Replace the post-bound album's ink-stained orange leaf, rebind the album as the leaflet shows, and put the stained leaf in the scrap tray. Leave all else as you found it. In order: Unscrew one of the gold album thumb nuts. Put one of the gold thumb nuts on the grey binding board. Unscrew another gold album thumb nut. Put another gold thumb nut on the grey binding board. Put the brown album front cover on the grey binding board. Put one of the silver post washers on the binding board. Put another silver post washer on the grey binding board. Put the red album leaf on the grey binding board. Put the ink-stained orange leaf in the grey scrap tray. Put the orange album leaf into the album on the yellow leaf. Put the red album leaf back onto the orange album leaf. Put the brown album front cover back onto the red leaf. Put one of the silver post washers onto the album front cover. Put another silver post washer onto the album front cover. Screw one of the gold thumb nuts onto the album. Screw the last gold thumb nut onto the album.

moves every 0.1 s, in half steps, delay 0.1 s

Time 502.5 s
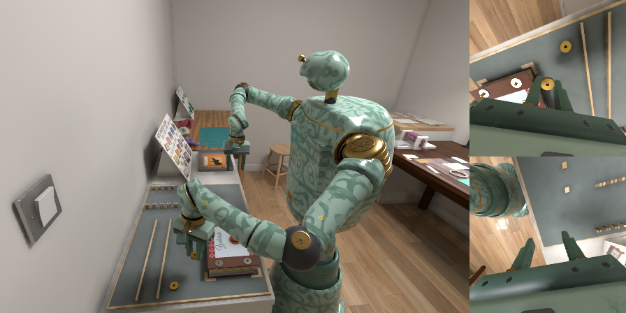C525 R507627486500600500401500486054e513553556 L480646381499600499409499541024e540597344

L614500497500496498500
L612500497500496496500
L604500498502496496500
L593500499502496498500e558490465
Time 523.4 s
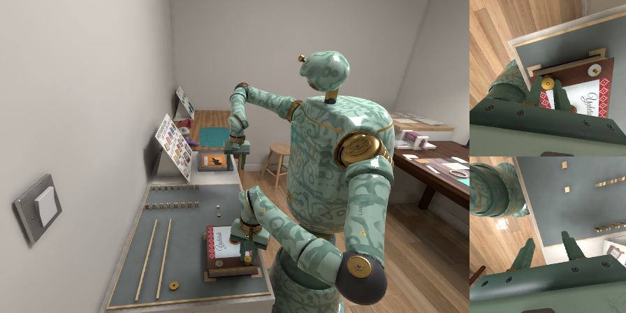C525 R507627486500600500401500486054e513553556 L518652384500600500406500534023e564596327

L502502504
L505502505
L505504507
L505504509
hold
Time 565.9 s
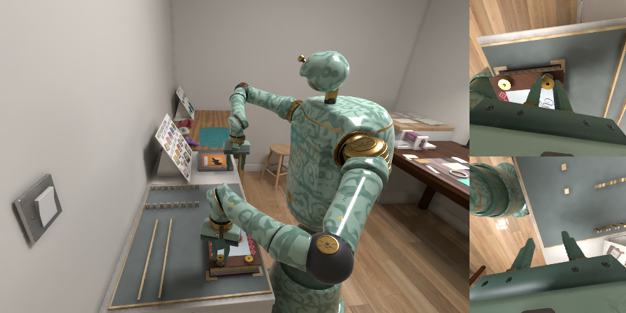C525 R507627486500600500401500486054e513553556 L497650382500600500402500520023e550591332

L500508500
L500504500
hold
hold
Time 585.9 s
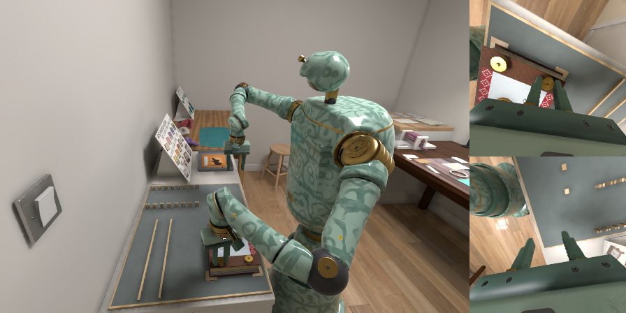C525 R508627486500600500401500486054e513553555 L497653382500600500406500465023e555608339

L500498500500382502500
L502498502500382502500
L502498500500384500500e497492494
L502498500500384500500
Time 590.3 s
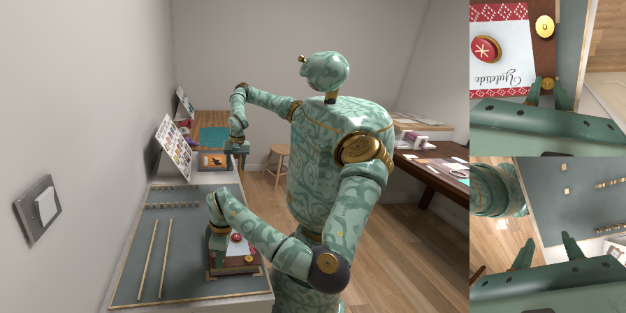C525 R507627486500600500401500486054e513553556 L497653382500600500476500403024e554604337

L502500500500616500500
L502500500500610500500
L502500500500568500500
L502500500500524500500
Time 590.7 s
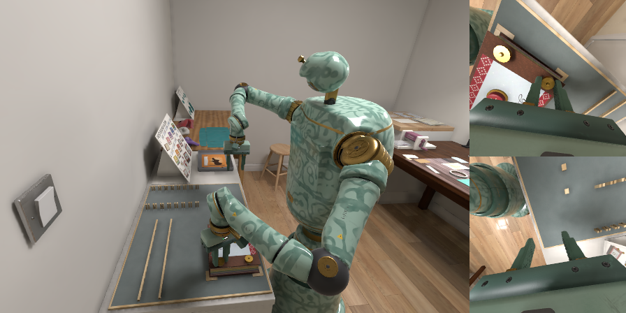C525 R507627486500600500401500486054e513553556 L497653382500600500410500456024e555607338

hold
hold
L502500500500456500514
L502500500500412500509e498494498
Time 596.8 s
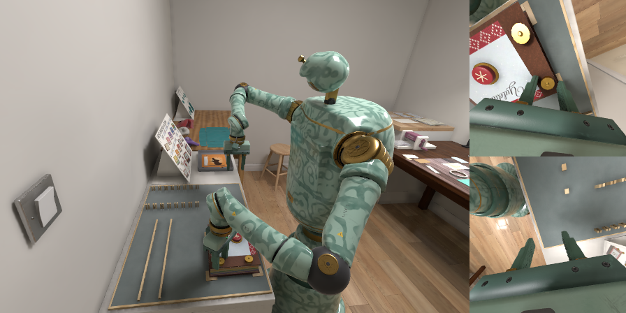C525 R507627486500600500401500486054e513553556 L497653382500600501450500414038e554604337

L502498500
L502486500
L502472500500500500532
L505460493
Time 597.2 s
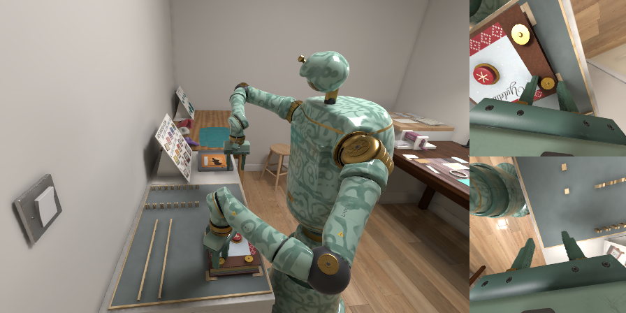C525 R507627486500600500401500486054e513553556 L497652382500600501449501414038e554604336

L514454484
L532450464
L548450444500500500500
L557446433
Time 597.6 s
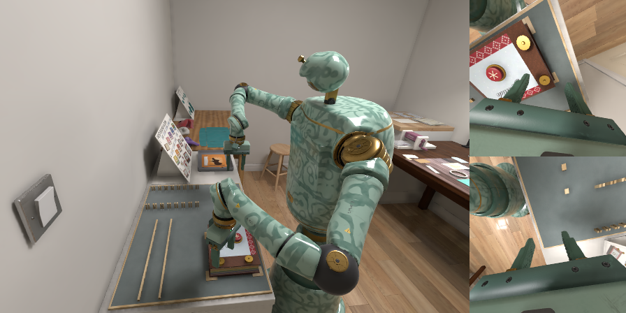C525 R507627486500600500401500486054e513553556 L500642378500600500449500414070e556597331

L558446431
L557448435
L551452440
L535466458
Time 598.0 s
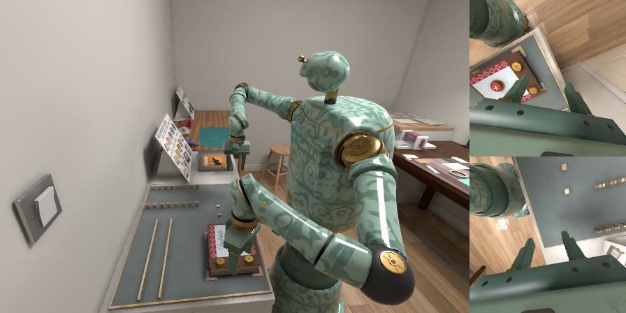C525 R507627486500600500401500486054e513553556 L512631363499600500449500414070e571585320

L519482478
L509492491
hold
hold
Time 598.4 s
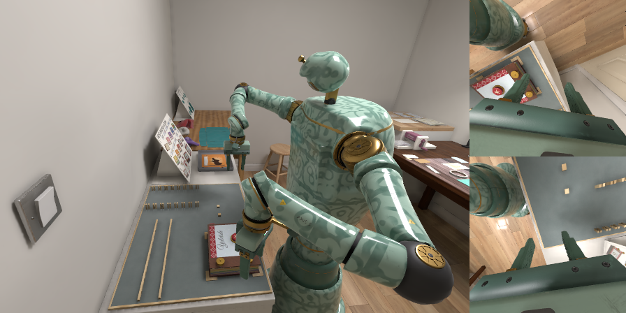C525 R507627486500600500401500486054e513553556 L517626357500600501449500414070e578580317

hold
hold
hold
hold
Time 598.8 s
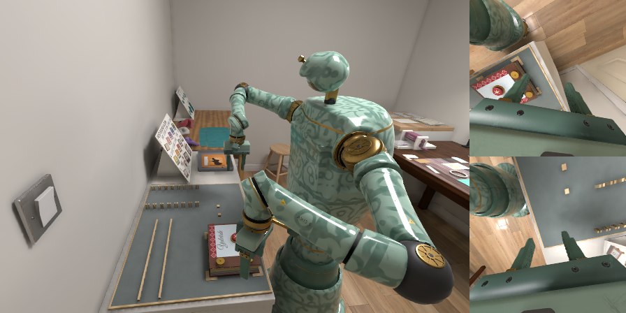C525 R507627486500600500401500486054e513553556 L518626357500600501449500414070e578580317

hold
hold
hold
hold
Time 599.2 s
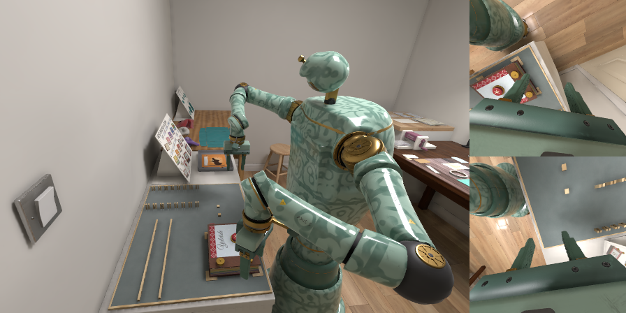C525 R508627486500600500401500486054e513553556 L518626357500600500449500414070e578580317

done
